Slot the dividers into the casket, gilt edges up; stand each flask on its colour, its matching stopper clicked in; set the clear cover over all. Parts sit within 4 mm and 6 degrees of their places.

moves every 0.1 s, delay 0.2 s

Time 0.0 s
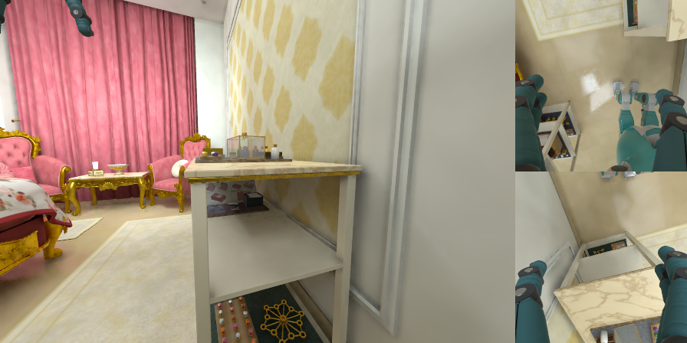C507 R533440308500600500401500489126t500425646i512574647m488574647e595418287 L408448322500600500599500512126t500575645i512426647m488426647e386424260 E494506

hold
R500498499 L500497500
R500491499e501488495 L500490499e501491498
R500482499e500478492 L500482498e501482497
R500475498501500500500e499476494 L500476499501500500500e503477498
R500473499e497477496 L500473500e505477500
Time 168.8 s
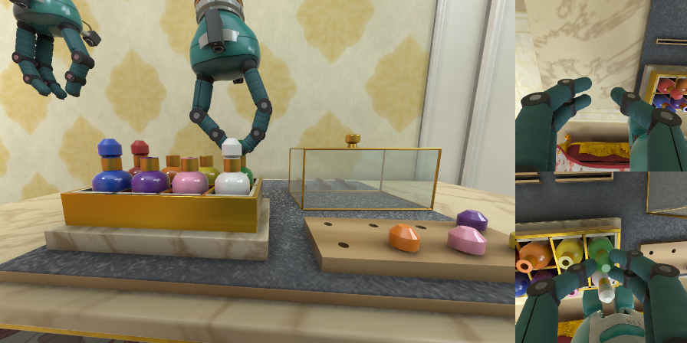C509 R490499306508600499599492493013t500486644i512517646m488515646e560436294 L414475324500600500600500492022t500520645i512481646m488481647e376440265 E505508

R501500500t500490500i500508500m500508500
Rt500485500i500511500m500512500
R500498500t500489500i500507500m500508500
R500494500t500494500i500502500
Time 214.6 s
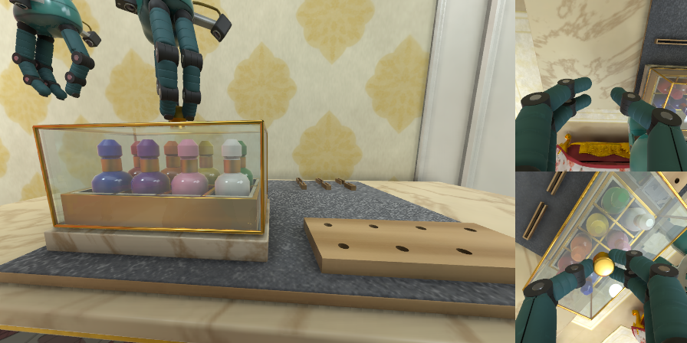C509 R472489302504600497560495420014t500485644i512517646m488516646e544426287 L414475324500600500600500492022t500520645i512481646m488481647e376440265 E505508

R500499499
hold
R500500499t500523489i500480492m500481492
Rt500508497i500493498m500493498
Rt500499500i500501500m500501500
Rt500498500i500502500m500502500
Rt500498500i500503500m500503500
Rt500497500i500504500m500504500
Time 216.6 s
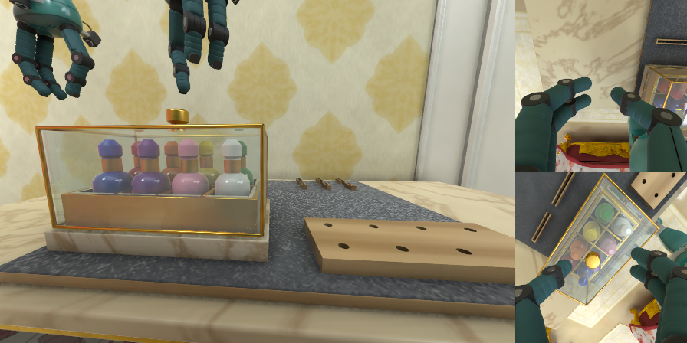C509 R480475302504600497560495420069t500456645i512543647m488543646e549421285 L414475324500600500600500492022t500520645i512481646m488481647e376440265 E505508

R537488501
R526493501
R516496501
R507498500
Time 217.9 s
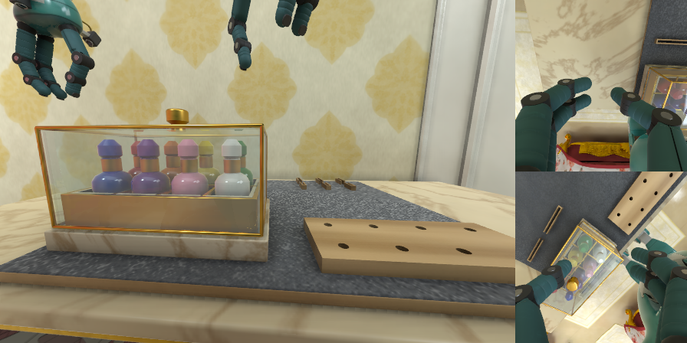C509 R500468303504600496560495420069t500456645i512543647m488543646e569418282 L414475324500600500600500492022t500520645i512481646m488481647e376440265 E505508

done
